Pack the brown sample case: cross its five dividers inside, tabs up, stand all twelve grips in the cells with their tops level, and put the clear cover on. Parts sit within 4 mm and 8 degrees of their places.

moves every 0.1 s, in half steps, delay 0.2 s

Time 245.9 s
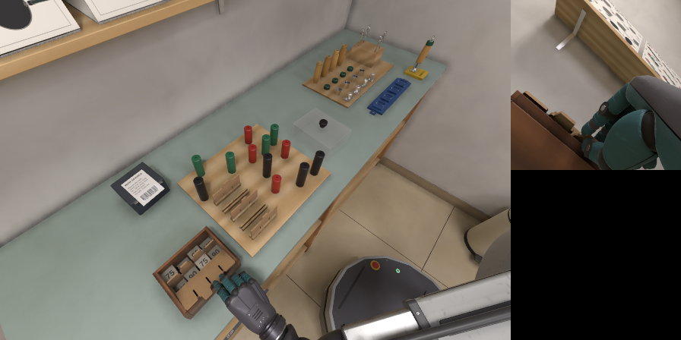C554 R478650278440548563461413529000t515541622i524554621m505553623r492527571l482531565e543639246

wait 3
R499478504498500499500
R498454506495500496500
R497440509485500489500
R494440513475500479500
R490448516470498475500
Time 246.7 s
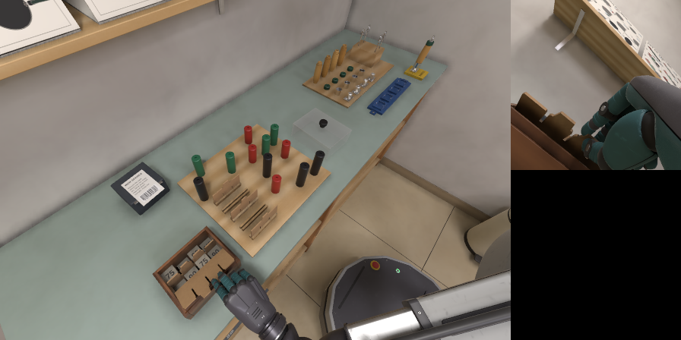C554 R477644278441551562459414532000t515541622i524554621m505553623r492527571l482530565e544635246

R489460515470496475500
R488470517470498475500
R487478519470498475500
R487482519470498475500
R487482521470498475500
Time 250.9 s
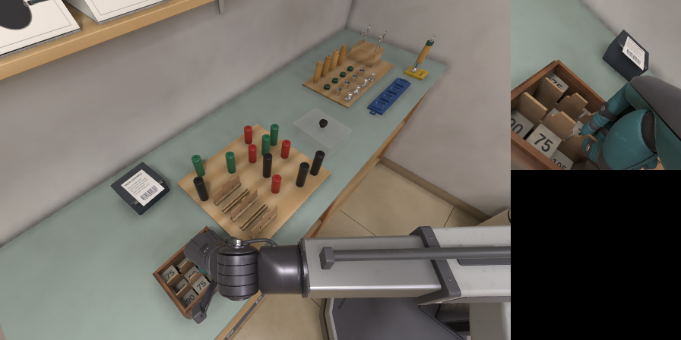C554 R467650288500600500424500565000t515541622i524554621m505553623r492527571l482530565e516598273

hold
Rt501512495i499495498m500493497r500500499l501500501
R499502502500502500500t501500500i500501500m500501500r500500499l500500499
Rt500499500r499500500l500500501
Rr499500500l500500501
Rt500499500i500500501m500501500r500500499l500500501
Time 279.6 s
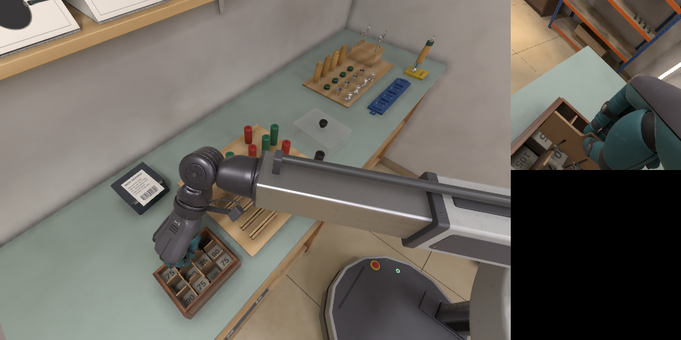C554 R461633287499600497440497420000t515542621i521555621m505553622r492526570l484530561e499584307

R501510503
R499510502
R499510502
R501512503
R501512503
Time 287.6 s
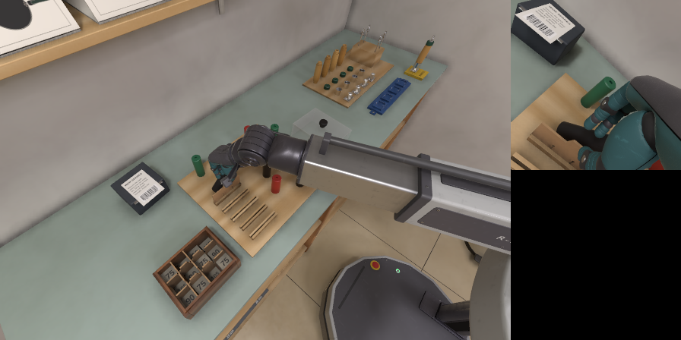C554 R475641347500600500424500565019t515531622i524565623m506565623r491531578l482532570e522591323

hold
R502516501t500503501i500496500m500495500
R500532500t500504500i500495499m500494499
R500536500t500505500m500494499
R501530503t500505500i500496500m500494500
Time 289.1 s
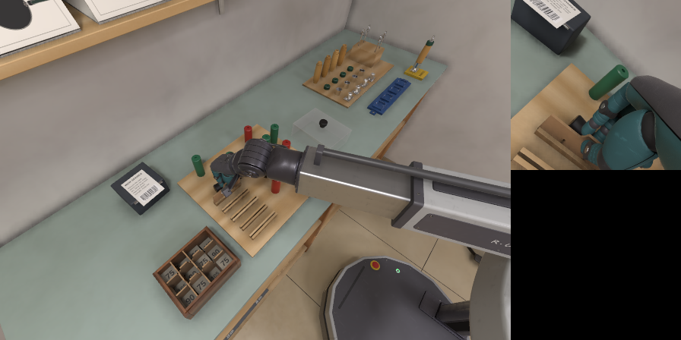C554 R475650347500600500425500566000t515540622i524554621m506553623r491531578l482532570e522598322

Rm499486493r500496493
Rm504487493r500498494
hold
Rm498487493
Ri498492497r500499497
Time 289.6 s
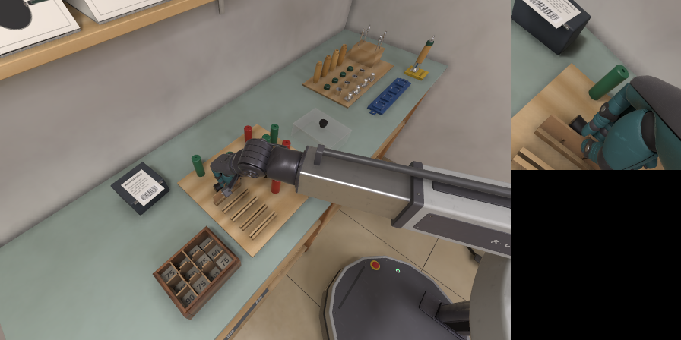C554 R475650347500600500425500566000t515540622i523553621m505552623r492527571l482531565e522598322

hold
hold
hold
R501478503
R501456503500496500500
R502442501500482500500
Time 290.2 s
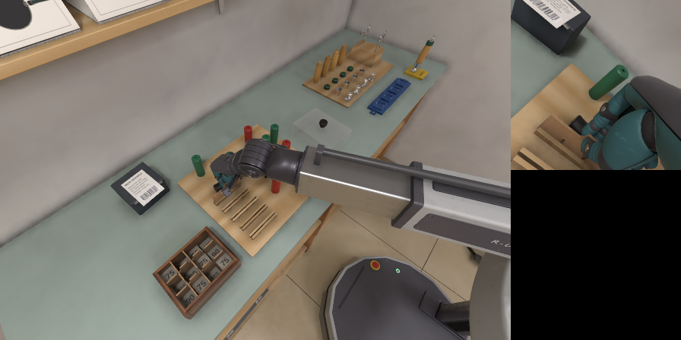C554 R475650347500600500425500566000t516540622i523553621m508552623r492526571l482531565e522598322

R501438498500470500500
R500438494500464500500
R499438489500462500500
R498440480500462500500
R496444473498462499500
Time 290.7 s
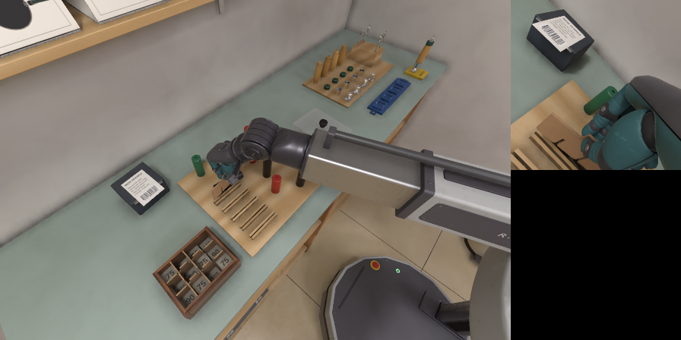C554 R475636346500600501414500551000t516540622i523553621m508552623r492526571l482531565e524586325

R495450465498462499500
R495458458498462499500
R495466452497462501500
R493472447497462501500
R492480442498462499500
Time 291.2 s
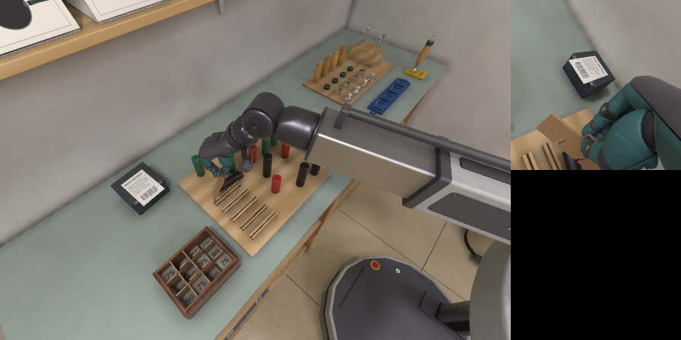C554 R474622338501600501402500519000t516540622i523553621m508552623r492526571l482531565e525574326

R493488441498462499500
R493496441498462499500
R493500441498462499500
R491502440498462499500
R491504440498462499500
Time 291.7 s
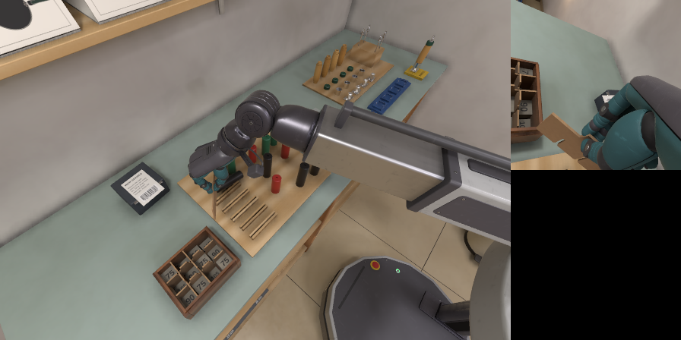C554 R472617321500600501402500481000t516540622i523553621m508552623r492526571l482531565e521570320

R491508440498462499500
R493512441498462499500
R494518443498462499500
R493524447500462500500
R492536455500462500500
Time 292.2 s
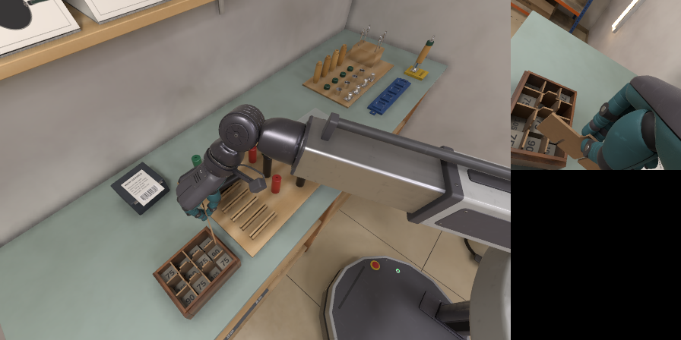C554 R470619306500600501412500452000t516540622i523553621m508552623r492526571l482531565e516572315

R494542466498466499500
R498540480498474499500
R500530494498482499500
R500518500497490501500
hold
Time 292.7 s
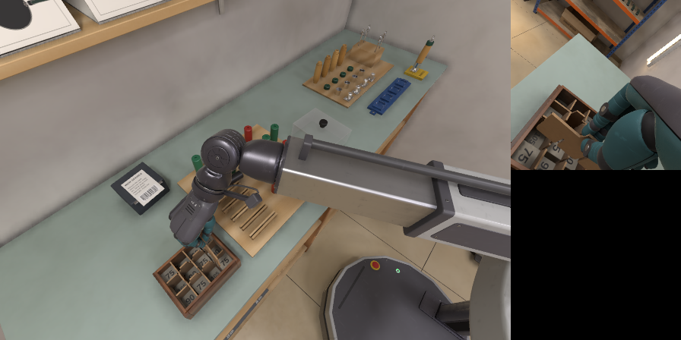C554 R468628295500600501431501427000t516540622i523553621m508552623r492526571l482531565e509579311

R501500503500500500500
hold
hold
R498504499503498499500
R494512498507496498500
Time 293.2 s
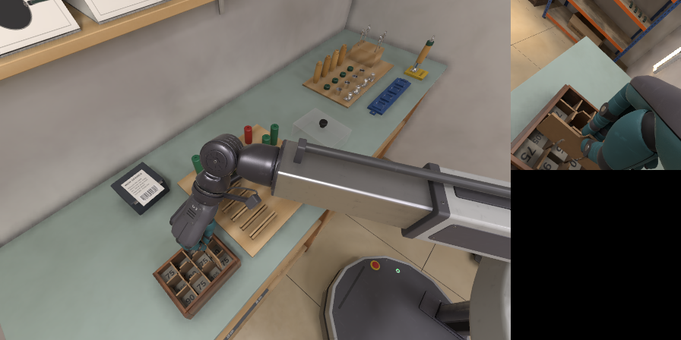C554 R468630295500600500435500424000t516540622i523553621m508552623r492526571l482531565e508581311

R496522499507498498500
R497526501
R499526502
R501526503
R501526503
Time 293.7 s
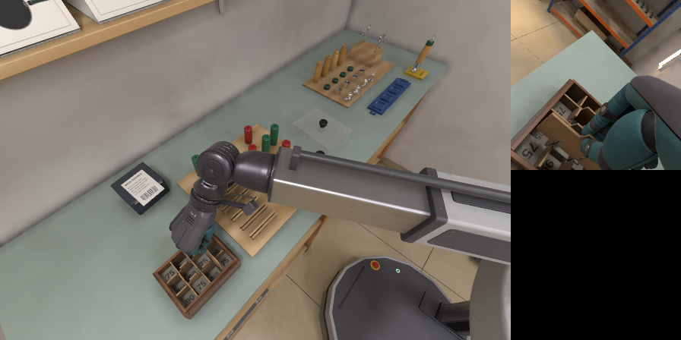C554 R467635294501600504436504424000t516540622i523553621m508552623r492526571l482531565e506584310

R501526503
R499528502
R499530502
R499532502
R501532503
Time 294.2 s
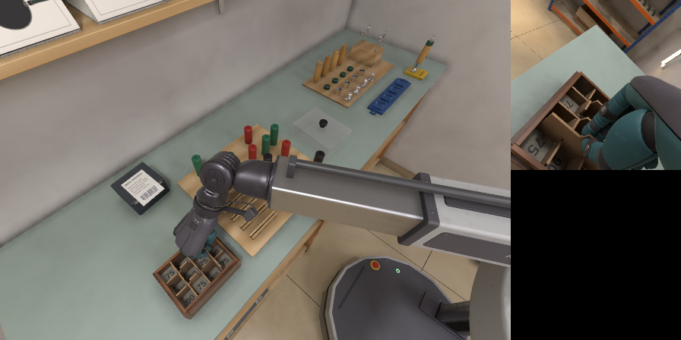C554 R467643294501600504436504424000t516540622i523553621m508552623r492526571l482531565e506592310

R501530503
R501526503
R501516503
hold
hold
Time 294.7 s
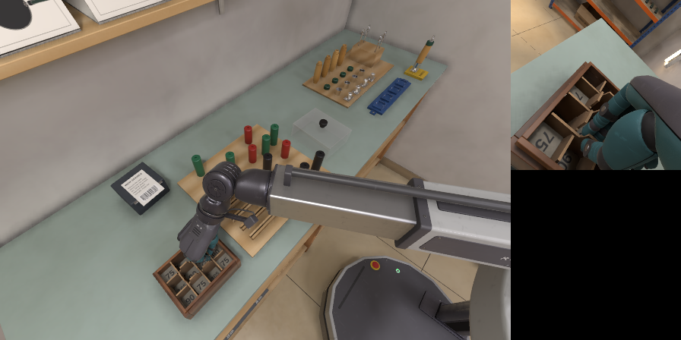C554 R467650294501600504436503424000t516540622i523553621m508552623r492526571l482531565e506597310

R499502502t502519492i499494498m498490495r500500498
R499500502500502500500t500507498i500498500m499497499r500500499l500500501
Rt500499500i500501500m499500500r499500500l499500500
Rm500501500r499500500l501500500
Rt500499499i499501500r500500499l501500500
Ri500501500m500501499r501500500l501500500
Rt500498500i500503501m500503500
Rt499494500i500506502m501510500r500501502l500501502
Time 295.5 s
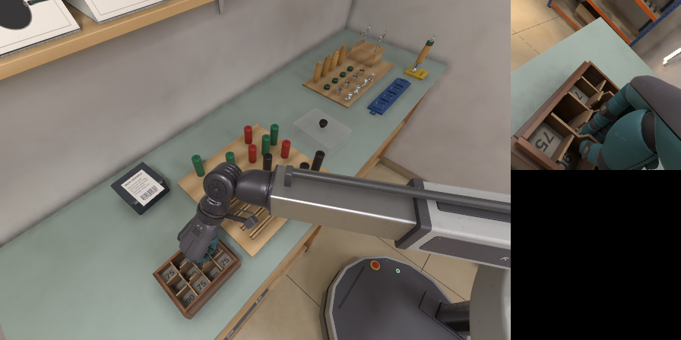C554 R467650294501600504435504424002t516538622i523555621m509554623r492526571l482531564e506597309

Rt499493500i500507502m499509500r499502504
Rt499496500i500505501m498506500r499502503l501501502
Rt500499500m498501500l501501502
R501496503m499500500r500501501l500501502
R501474503500502500500t500497500i500504500m499503500r500501501l500501502
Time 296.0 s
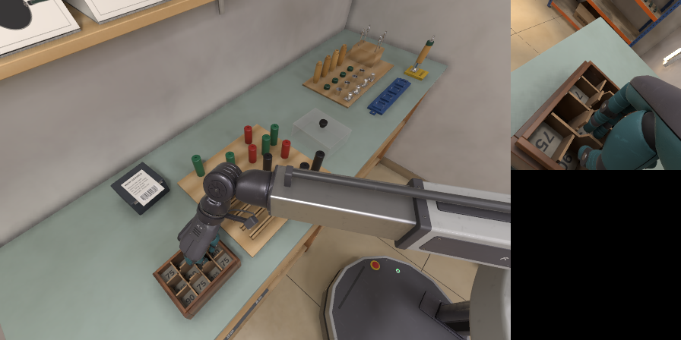C554 R467650294501600504435504424016t515532622i523562623m507563623r491528574l482532566e506597309

R502450507500506500500t500493500i501509501m499507500r500501501l500501502
R511430531500516500500t500490500i501512501m500510500r500501501
R520426560498528499500t500489500i500513500m500511500r500501501
R528440586497534501500t500490500i500511500m500510500r500501501l500500501
R533462602497534501500i500506499r500501501
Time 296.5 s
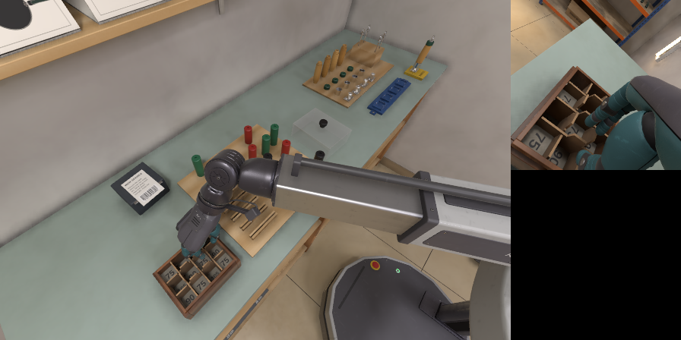C554 R468639298501600504429504430031t515525622i524572624m506571623r491530576l482533568e508590311

R534480611500534500500i500501500r500501501l500500501
R536488611500536500500
R536494611500536500500i500499500l500500502
R536498611500534500500
R535500613500534500500
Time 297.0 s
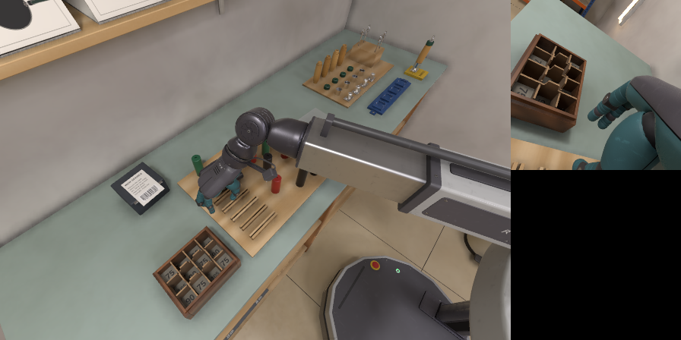C554 R477632324501600502411502455047t515517622i524579624m506579623r491531578l482533569e521582327

R536500611499536502500
R536500611499536502500
R537502614502536501500
R536506611502534501500
R536512611500534500500
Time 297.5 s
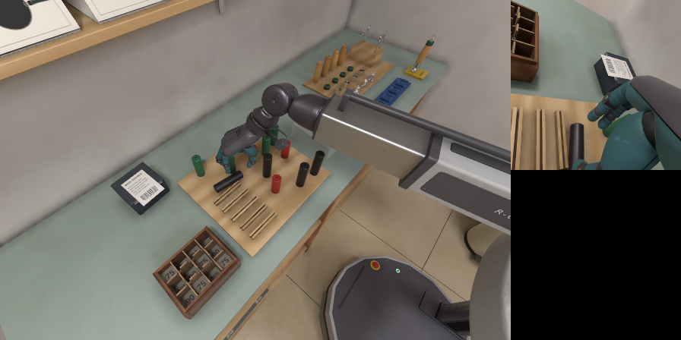C554 R487631353501600500401501486047t515516622i524578623m506579623r491531578l481533570e533582345

R535522609500534500500
R530534597502534501500
R522542567502526501500
R511542535502518501500
R506528515
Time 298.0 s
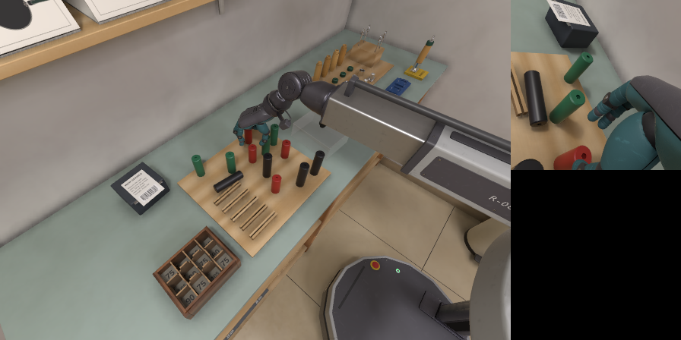C554 R496638381500600500402500518047t515516622i524578623m506579623r491531578l481533570e543588363

R501510504
hold
hold
hold
hold
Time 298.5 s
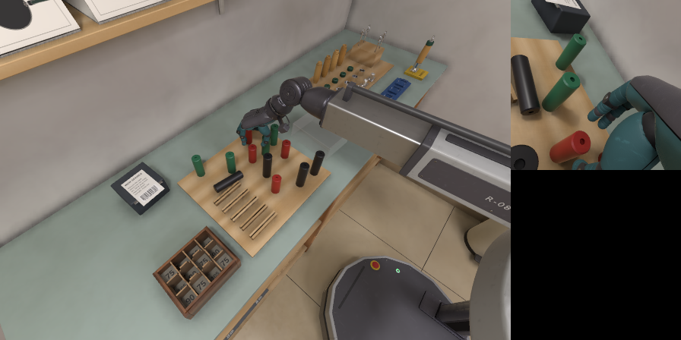C554 R497642383500600500402500521047t515516622i524578623m506579623r491531578l481533570e543591364

R500522500t500503500i500502500m500495500
R500540500t500506500i500498500m500492500
R499540502499500502500t500510500i500495500m500489500
R499526502t500511500i500493500m500494500
R499512502t500510500i500493500m500494500
Rt500503500i500492500m500495500
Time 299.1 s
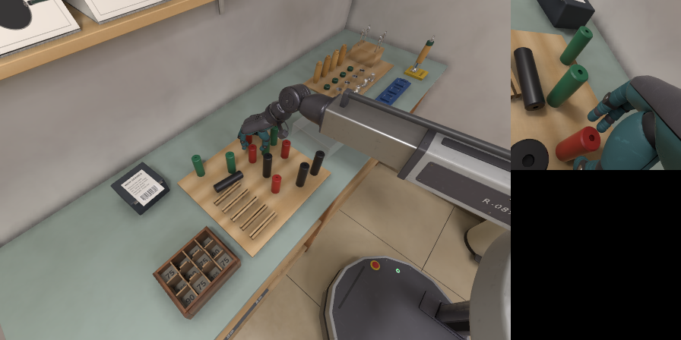C554 R497648382500600500402500521038t515521622i524577623m506572623r491531578l481533570e543596364

Ri500491500m500498500
Rt500504498i499495499m500496498r500500499l501500500
Rt501510497i499496499m500495498r500499496l501499497
Rt501511496l502499496
R501496503r500499496
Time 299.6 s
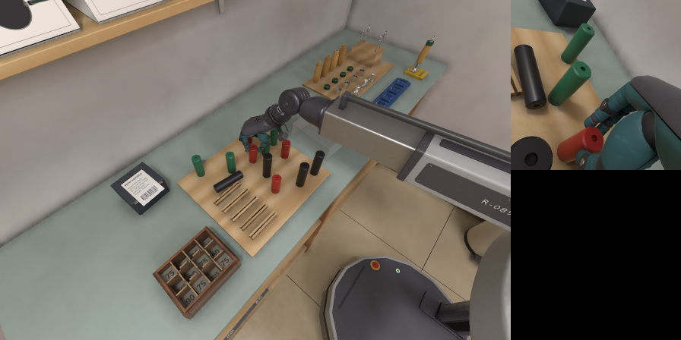C554 R496649382499600500402499521025t515527623i524566623m506567624r491531578l482533570e543598364

R502476501t500511497i500494499m500493498r500499496l502500496
R500452500r500499496l501499496
R498424493500496500500i499493499r500499496
R497404484500494500500i499494499r500499496l501499496
R493400464500494500500i499495499r500499496l501500496
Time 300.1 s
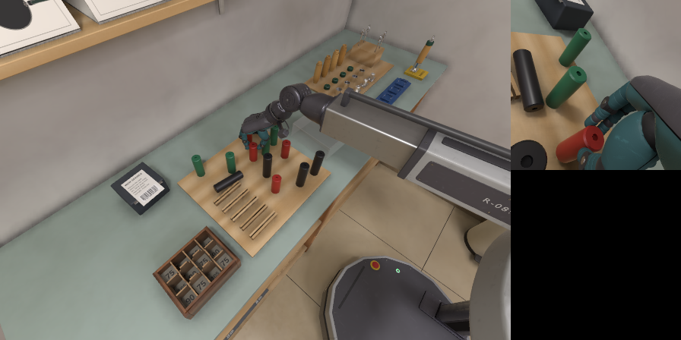C554 R496644382499600501402499521023t515529622i524567623m506567623r492530573l483531564e543594363

R490410444498494499500t501513497r500499496
R485430425498492499500t501514496i499494498m499492497r500499496l500500497
R483446412500492500500t502515495r500500496
R483464401500494500500t501513496r500500496
R481476394498494499500t501514496i499493499m500492497l500501499
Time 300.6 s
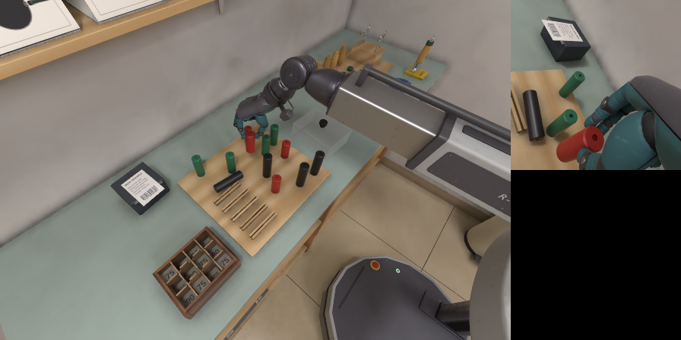C554 R494620368500600501401500515022t515529622i524566623m506566623r492528567l483530558e541572351

R481490394498494499500t501515495m500491497r500500497
R479496394498492499500i499492499
R479500394498492499500
R479500394498492499500i499493498
R482500392499494502500t501514496m500492497
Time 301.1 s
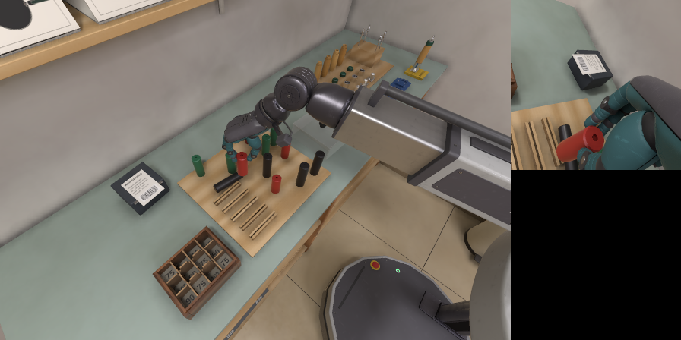C554 R489616343500600501400500510022t515529622i524566623m506566623r492528564l483531556e539570332

R480500392499494502500t501513496i499494498
R480500396498492499500i499494499
R480502396498492499500t501515495i499493499m500491497
R482504397498492499500t501516495
R483508401497494501500
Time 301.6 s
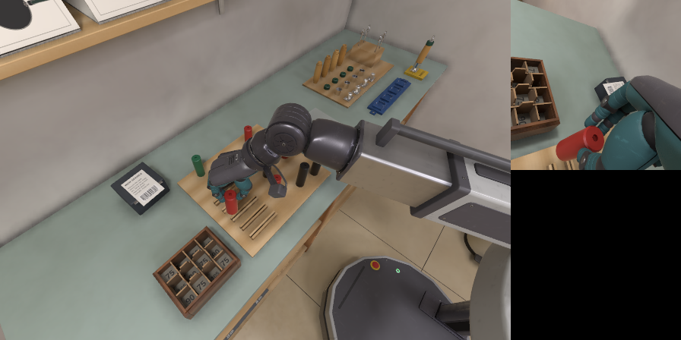C554 R483616315500600501400500503022t515529622i524566623m506566623r492528564l483531556e534570309

R485512425497496501500t501515495
R491516453500496500500
R494512479t501513496m500492497
R499504496t500509497i499496499m500494498
R501500503497500501500r500501499
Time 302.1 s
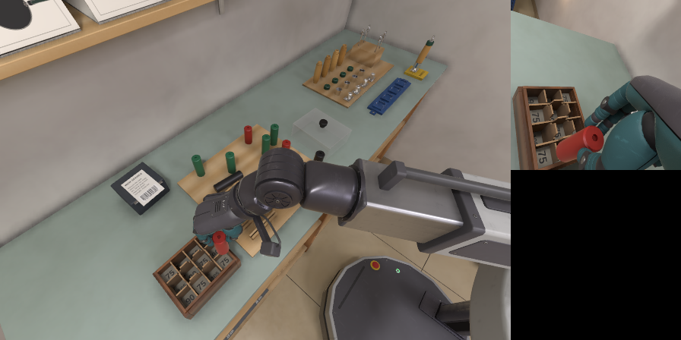C554 R479619292500600501400500498022t515529622i524566623m506566623r492528564l483531556e531572292

Rt500509498l501500501
Rt501511497
R499502504t501512497i499495499m500493498
R497516503501500498500
R496534501503500499500
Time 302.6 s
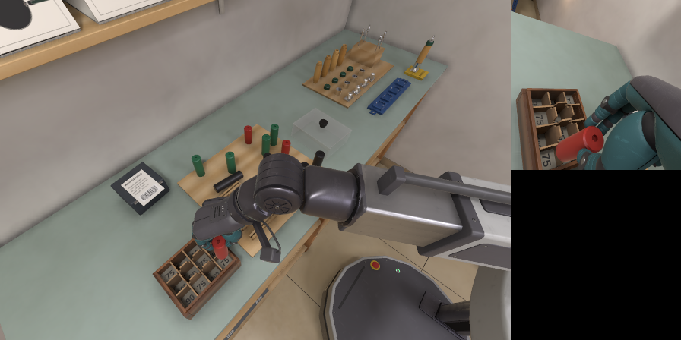C554 R479620291500600500400500498023t515528622i524566623m506566623r492529564l483531556e531573292

R496546501
R497550501
R501546503
R501538503
R501536503t500510497i500496499
